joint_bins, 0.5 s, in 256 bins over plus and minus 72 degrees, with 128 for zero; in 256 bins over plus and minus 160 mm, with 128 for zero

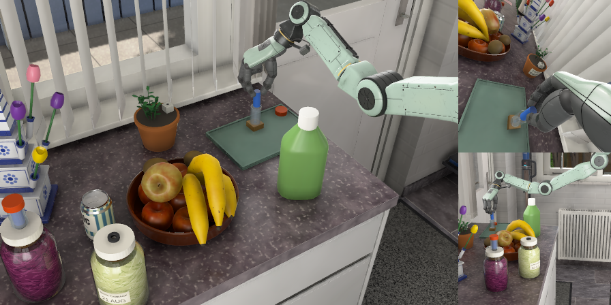R joints -2 56 53 34 -90 -59, 803 145 149, 0 1 -100, 40 92 1, 13, tips 19 38 148, 31 70 150, 8 71 150, -13 52 68. Torso joints 844. Base. Camera -345 861 993, 68 -37 -63, -46 -89 2

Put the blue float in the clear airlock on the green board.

128 126 122 128 135 124 0 128 128 128 128 128 128 128 128 128 128 128 128 128 128 128 128
